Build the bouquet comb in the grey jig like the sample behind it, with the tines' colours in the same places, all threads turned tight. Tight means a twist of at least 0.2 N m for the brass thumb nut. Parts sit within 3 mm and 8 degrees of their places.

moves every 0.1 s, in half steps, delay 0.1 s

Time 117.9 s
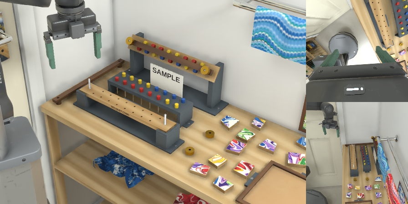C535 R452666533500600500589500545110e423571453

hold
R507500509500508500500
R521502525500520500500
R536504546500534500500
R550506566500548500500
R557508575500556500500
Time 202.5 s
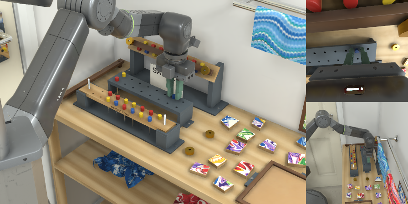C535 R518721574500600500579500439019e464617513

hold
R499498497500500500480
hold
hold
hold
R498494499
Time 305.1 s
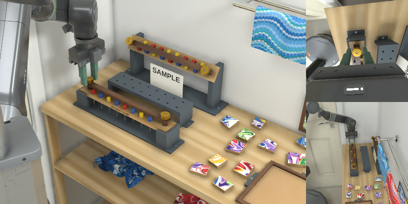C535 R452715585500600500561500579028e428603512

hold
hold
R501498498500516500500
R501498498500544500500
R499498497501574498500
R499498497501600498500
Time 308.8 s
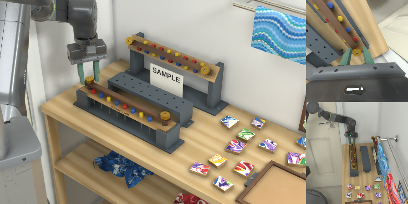C535 R452714585500600500407500463034e428603512

R501436496
R505416493
R516408485
R526414476
R539424465
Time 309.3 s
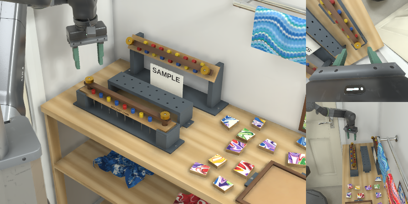C535 R454697583500600500407500463060e428596505

R550434457
R559450450
R563464447
R550480457
R532490471
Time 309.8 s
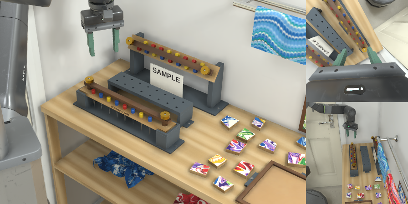C535 R468681572500600500407500463060e433588493

R514498486
hold
hold
hold
hold
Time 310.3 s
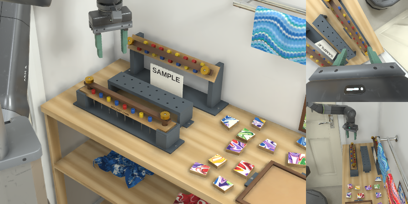C535 R472681568500600500407500463060e435587491

hold
hold
hold
hold
hold
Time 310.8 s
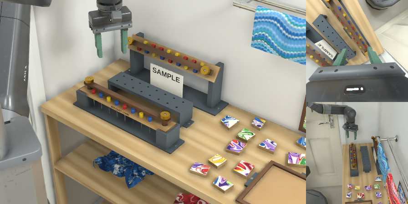C535 R472681568500600500407500463060e435587491

hold
hold
hold
hold
hold
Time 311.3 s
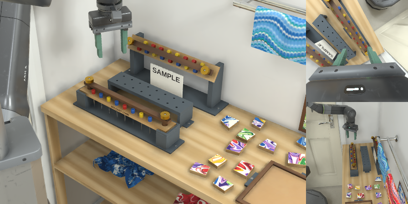C535 R472681568500600500407500463060e435587491

done
